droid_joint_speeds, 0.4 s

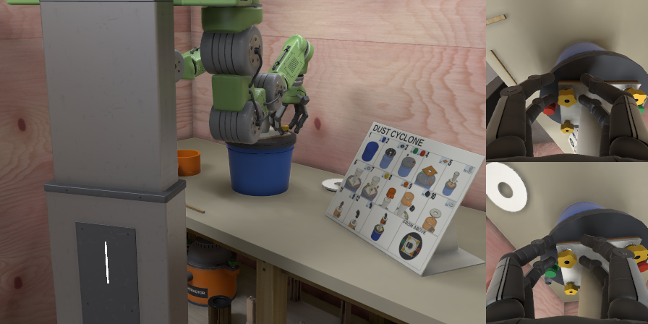R joints 7 9 85 19 58 -132 -89, 604 -222 208, 15 15 -98, -69 72 0, 38, tips 19 -27 147, 18 27 146, -18 27 147, -18 -27 147. L joints -20 54 34 16 64 -138 -149, 622 -45 208, -15 -15 -98, 71 -70 0, 37, tips 18 27 147, 18 -26 147, -18 -27 147, -18 27 146. Torso joints 686. Base. Camera -1178 -579 594, 93 26 -27, 27 -96 0

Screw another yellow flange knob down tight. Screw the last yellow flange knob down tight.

[0.08, 0.53, -0.50, -0.12, 0.37, -0.37, -1.18, 0.66, 0.000, -0.008, 0.000, 0.000, 0.006, -0.001, 0.000, 0.008, 0.000, 0.000, -0.008, 0.000, 0.02, -0.69, 0.82, 0.07, -0.07, 0.14, 1.29, 0.66, 0.000, 0.008, 0.000, 0.000, -0.007, -0.002, 0.000, -0.008, 0.001, 0.000, 0.007, 0.000, -0.001, 0.000, 0.000, 0.000]
